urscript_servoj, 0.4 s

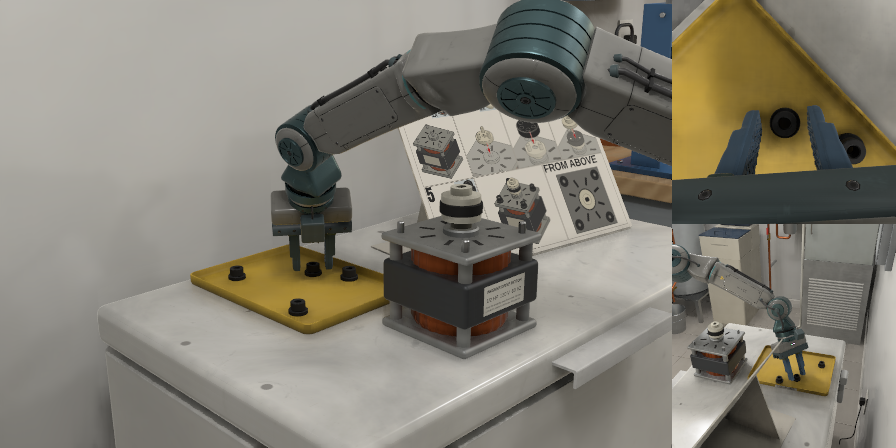R joints -43 63 -48 70 25 47 -132, 737 145 27, 32 -30 -90, -67 -74 1, 36. Torso joints 492. Camera -86 934 423, 67 -68 -29, -72 -69 -2
servoj([-0.7529, 1.0938, -0.8311, 1.2135, 0.4315, 0.8274, -2.3069])
rq_move(171)
set_torso([0.492])

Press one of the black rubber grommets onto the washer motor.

servoj([-0.7527, 1.0948, -0.8303, 1.2120, 0.4311, 0.8277, -2.3056])
rq_move(226)
